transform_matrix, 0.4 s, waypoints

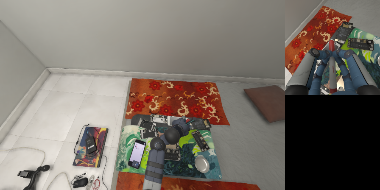R 518 -243 441, 49 -51 -70, -80 5 -60, 7, tips 0 -9 143, 8 1 143, 4 13 145, -15 -5 145. Base. Head 4 57. Camera 270 5 1130, 54 4 -84, 7 -100 0
matrix: -0.337 -0.801 0.495 0.518 -0.860 0.048 -0.508 -0.243 0.383 -0.597 -0.705 0.441; gripper: 0.007; thumb: 0.000 -0.009 0.143; index: 0.008 0.001 0.143; middle: 0.004 0.013 0.145; ring: -0.015 -0.005 0.145
base: 0.000 0.000 0.000
head: 0.072 0.995

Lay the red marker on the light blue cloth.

matrix: -0.085 -0.759 0.646 0.575 -0.925 -0.181 -0.335 -0.149 0.371 -0.625 -0.686 0.480; gripper: 0.000; thumb: 0.000 -0.007 0.141; index: 0.000 0.000 0.138; middle: 0.000 0.001 0.138; ring: -0.001 0.000 0.139
